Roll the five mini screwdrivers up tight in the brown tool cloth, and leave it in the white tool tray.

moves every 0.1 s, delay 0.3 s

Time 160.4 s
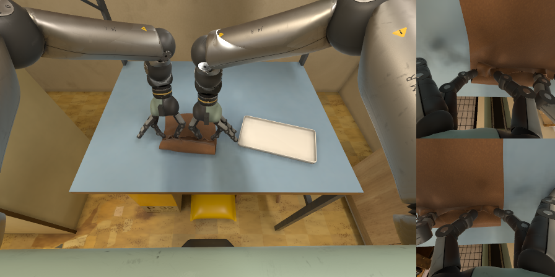C555 R498637348496598483600503494029t500476645i523599632m500522647r477602629e556530320 L465637350501594466600498497029t500524645i523399631m500478647r477400631e424534320

R502489502502500500500i500504496 L499489502505501499500
R503487505504500500500i500504496 L498487506506500499500
R504487508506500500500 L497488509506500500500
R506489515508500499500e501488496 L496489516508500500500
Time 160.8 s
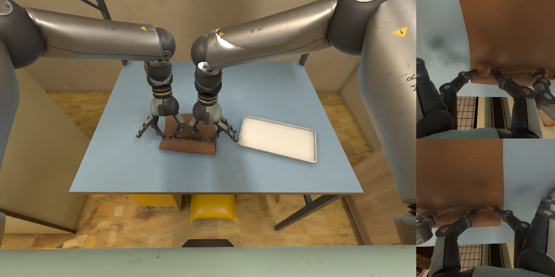C555 R498636348496599483600503494028t500476645i523599632m500522647r477602629e556529320 L465636350501594467600498496029t500524645i523398629m500478647r477398630e424533320

R509491521511500499500 L495491522509500499500e500492498
R508495524511500500500 L495494525508500499500
R507497525510500500500 L498497526507500500500
R505501525508500500500 L500501525507500500500
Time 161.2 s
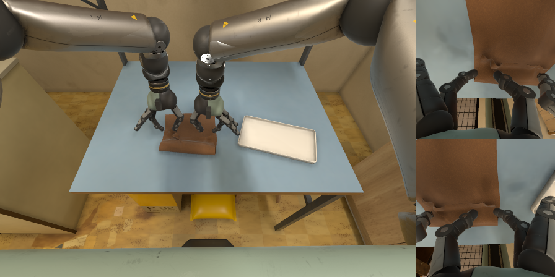C555 R500631353497600492600503494028t500476645i523599632m500522647r477602629e558524319 L464631355502597477600497495029t500524645i523398629m500478647r477398629e420529318

R502504525506500500500 L501504525506500500500
R502506525506500499500 L501506524506500500500
R502506524506500499500 L501505524506500500500
R501503515504500500500 L501503516504500500500
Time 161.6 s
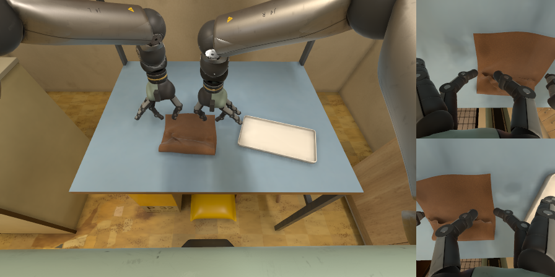C555 R503630365497600506600503495028t500476645i523599632m500522647r477602629e558523318 L463630367503599487600497495029t500524645i523398629m500478647r477398629e422528318

R501501505 L501500505502500500500
L501499499
hold
hold
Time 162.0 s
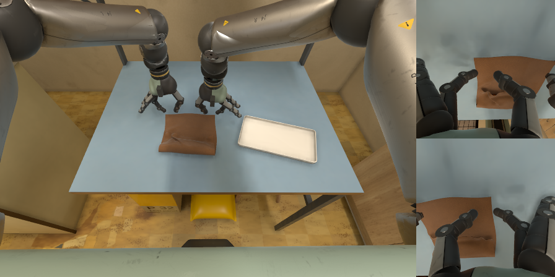C555 R504632374498599513600502495028t500476645i523599632m500522647r477602629e555526319 L463633377503600494600497495029t500524645i523398629m500478647r477398629e427531319

hold
R500499499
L500499498
hold
R500499499 L500499498
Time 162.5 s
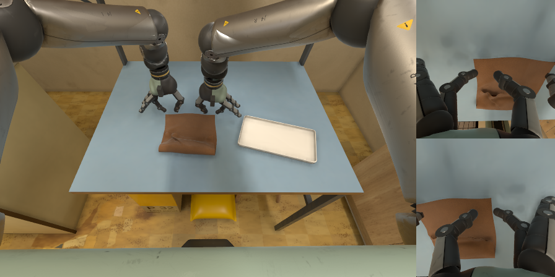C555 R504632375498599514600503495028t500476645i523599632m500522647r477602629e555526319 L463633377503600495600497495029t500524645i523398629m500478647r477398629e426531319

hold
hold
R497505502e495512503 L500505502
R493510505e491518504 L501511505500500501500
R493512505501500499500e488518504 L501512505e512518505
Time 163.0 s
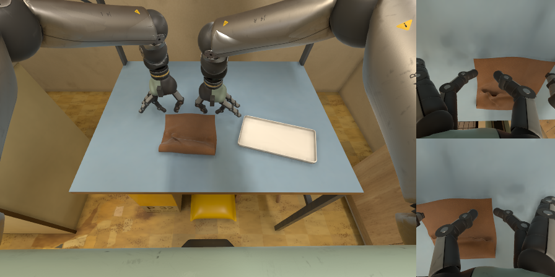C555 R503632375498599514600503495028t500476645i523599632m500522647r477602629e555526319 L463633377503600495600497495029t500524645i523398629m500478647r477398629e426531319

R495510504 L501510504500499501500e508517504
R497508502 L500508501e507512503
R499505500 L501505499e506508502
R500505500 L501504499
